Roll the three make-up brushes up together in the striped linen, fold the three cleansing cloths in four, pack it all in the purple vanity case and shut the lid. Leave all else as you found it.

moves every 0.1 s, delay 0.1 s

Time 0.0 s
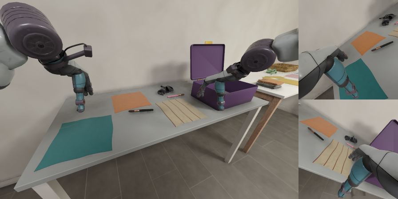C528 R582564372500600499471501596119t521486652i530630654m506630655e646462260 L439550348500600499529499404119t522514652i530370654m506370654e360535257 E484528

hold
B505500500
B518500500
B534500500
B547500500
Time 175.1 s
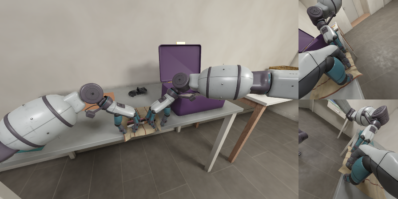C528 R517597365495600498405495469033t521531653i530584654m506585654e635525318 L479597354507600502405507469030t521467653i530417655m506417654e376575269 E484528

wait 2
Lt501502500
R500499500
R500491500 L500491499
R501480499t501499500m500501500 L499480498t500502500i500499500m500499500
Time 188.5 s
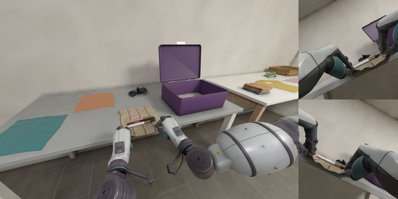C528 R518598361461557573482418555000t521547653i530562655m506561654e648541308 L477599346488557581518581445000t522448653i536437655m505439653e408643223 E484528

R501497503497500499500 L499496501498500499500
R502493506494500498500 L499491501495500498500
R501489508490501497500 L498486502491500497500
R500487510488501497500 L498486503488500496500e506492529
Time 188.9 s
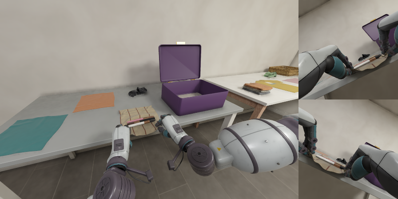C528 R518597362463562569480422560000t521545654i530561654m506561654e649539307 L477596346490561578519578441000t522448653i536437655m505439653e408643225 E484528

R499486510487500496500t501509497 L498487505487500496500e507490533
R499487508487500496500m500499500 L497489507486500496500e508490533
R498488507487500496500t502510497i500494498 L497490508486500496500e510490533
R498490508487500496500t502511497i499493498 L496490509486500496500e511489532
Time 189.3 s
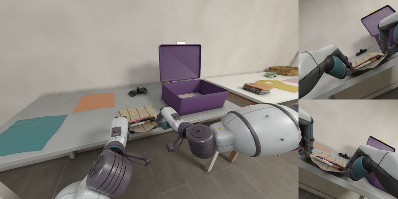C528 R518592365467576556477436573000t520546654i530561654m506561654e651531304 L476592348494576565524564427000t522447653i536437655m505439653e410639238 E484528

R497492509486499496500t502512496i499493497m500498499 L496492510487499496500e511488531
R497493510486499496500t502512496i499492497 L496492510487499496500
R498494510487500495500t502513496i500491497 L497494510487500496500
R497494510487500495500t502514496i500490496 L496494510486500496500
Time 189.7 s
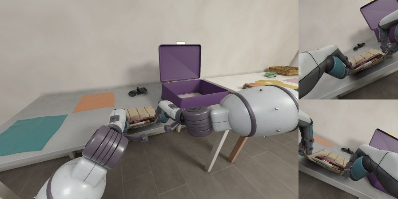C528 R517589369472587540473453584000t520547653i530562655m506561654e649522305 L474589351499587549527548417000t521447653i537437655m505439653e415634251 E484528

R497494511487500496500i499490496m500497498 L496494511486500496500
R497495512487500496500t502516495i499490496 L496494511487500496500
R497496511488500496500t503517494i499490496 L497496511488500497500e499481523
R496497510489500497500t503518494i499489496 L497497510490500497500e488477521
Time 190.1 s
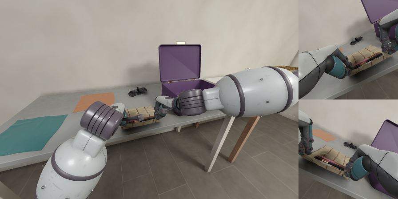C528 R516588372478595523470471591000t520546653i530560654m506560653e644512307 L473587355505595532530529409000t521446653i537437655m505438653e420629262 E484528

R497498508492501497500t503519494m501497499 L496498508492500498500e490482515
R498499505494500498500t503519493i498488495 L498499505494500498500e499491510
R499499503497500499500t502513496i499491497m500498500 L500499503
Rt502512496m500499499
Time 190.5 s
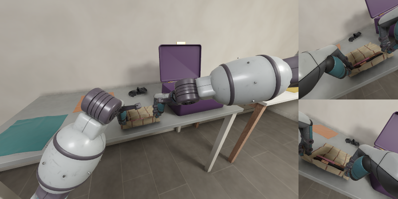C528 R515587375481597512470483594000t520547653i530561655m506560653e640505309 L473587358508597521530518406000t521445653i537437655m505438653e417622268 E484528

hold
Rm500499499
hold
hold
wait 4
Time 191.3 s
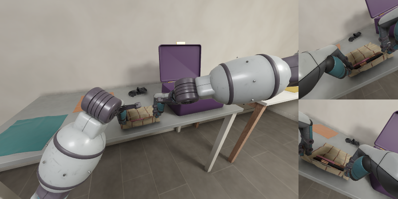C528 R515587375481597512470483594000t521547653i531561654m506560653e639505309 L472587358508597521530518406000t521445652i537437655m505438654e417622269 E484528

hold
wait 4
R500500503497500499500 L499500503497500499500e498495504
R499500505494500498500 L498500506494500498500e494488509
R497500509492500497500t502514495m500498499 L497500508491500497500e490481513
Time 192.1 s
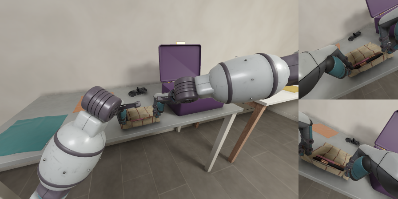C528 R515587376482598509470485594000t521547653i531561654m506560653e638504309 L472587359509598519530515406000t521445652i537437655m505438654e417621269 E484528

R496501511490500496500t502513496 L496501510489500497500e488478515
R496501512488500496500t502514495 L496501511488500496500e487476515
R497501511488500496500 L496502511488500496500e487475514
R497501511488500497500t502513496 L496502512488500496500e488475512
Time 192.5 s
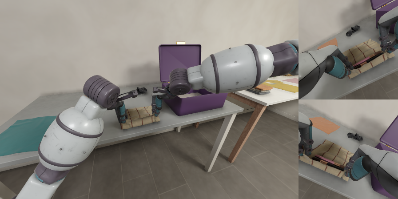C528 R514588379488599494469502595000t520547653i531561654m506560653e631498312 L471588362514599503531498405000t521445652i537437655m505438654e412612275 E484528

R497501512488500496500 L496502512488500496500e489476512
R497502512489500496500 L496502511489500496500e489476511
R496504512489500496500 L496504511489500496500e490477510
R496505512488500496500 L496504512489500496500e491477510
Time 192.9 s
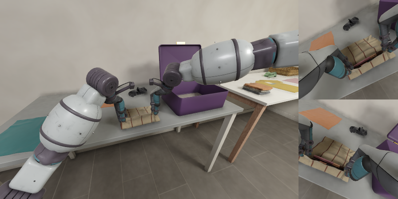C528 R513588383493597477470520593000t520547653i531561654m506560653e623495317 L470589366519597486530480407000t521445652i537437655m505438654e407602280 E484528

R496506511488500497500 L496506512488500496500e492478509
R497507510490500497500 L496507511489500496500e495481508
R498507509492500497500 L497506509491500497500e498486506
R498506507493500498500 L498505506494500498500e498489505
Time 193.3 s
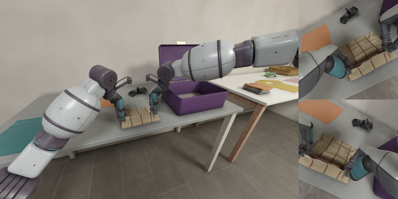C528 R512591387498592462471536589000t520547653i531561654m506560653e614497323 L468591370524592470528463411000t521445652i537437655m505438654e404592284 E484528

R498503505495500499500 L499502505496500498500e497490504
R499502502497500499500 L499502503498499499500e498494502
hold
L500499500500500500500
